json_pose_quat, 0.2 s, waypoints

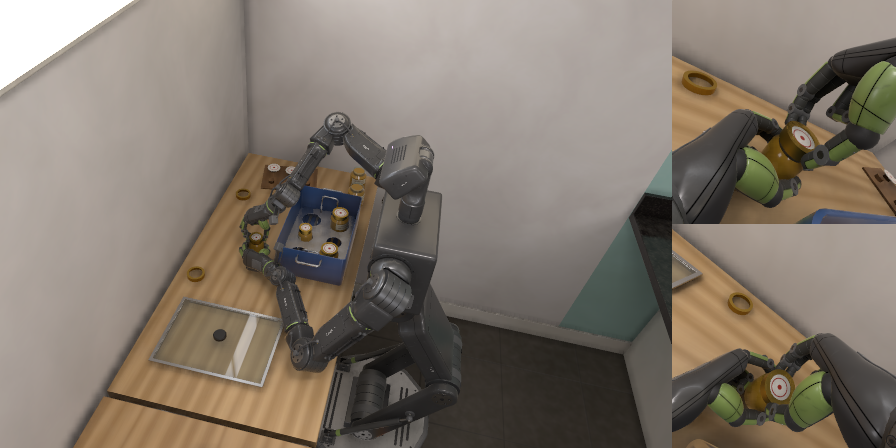R 507 -130 108, 0 1 -100, 100 3 0, 39, tips 15 17 124, 23 71 126, 6 71 125, -10 43 56, -22 42 51. L 508 -142 56, 20 -93 -31, -98 -21 -1, 36, tips 14 -20 124, 24 -69 125, 7 -72 125, -10 -43 56, -22 -41 51. Base. Camera 88 1067 1348, 9 -73 -68, -98 -20 9
{"right": {"position": [0.507, -0.130, 0.108], "rotation": [0.005, -0.695, -0.719, -0.002], "gripper": 0.039, "thumb": [0.015, 0.017, 0.124], "index": [0.023, 0.071, 0.126], "middle": [0.006, 0.071, 0.125], "ring": [-0.010, 0.043, 0.056], "little": [-0.022, 0.042, 0.051]}, "left": {"position": [0.508, -0.142, 0.056], "rotation": [0.368, 0.627, -0.510, 0.460], "gripper": 0.036, "thumb": [0.014, -0.020, 0.124], "index": [0.024, -0.069, 0.125], "middle": [0.007, -0.072, 0.125], "ring": [-0.010, -0.043, 0.056], "little": [-0.022, -0.041, 0.051]}, "base": [0.000, 0.000, 0.000]}

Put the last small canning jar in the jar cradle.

{"right": {"position": [0.506, -0.129, 0.107], "rotation": [0.002, -0.846, -0.534, 0.000], "gripper": 0.025, "thumb": [0.018, 0.047, 0.116], "index": [0.022, 0.055, 0.121], "middle": [0.006, 0.055, 0.120], "little": [-0.021, 0.040, 0.053]}, "left": {"position": [0.509, -0.141, 0.056], "rotation": [0.369, 0.628, -0.508, 0.460], "gripper": 0.022, "thumb": [0.019, -0.049, 0.115], "index": [0.022, -0.058, 0.122], "middle": [0.006, -0.056, 0.120], "little": [-0.021, -0.041, 0.051]}}
